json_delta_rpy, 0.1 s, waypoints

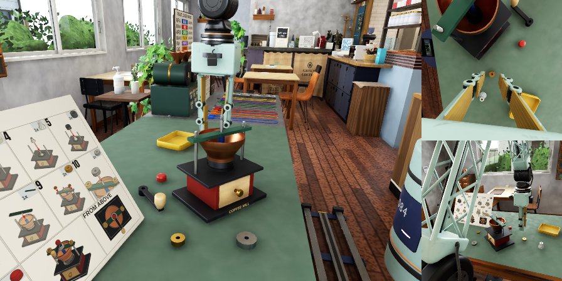R 639 -125 127, 1 -1 -100, 99 -12 1, 45. Camera 503 673 380, 17 -93 -34, -98 -19 2

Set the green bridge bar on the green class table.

{"arm": {"position": {"x": -7.5, "y": 39.2, "z": 60.0}, "rotation": {"roll": 0.5, "pitch": 0.6, "yaw": -11.4}}}
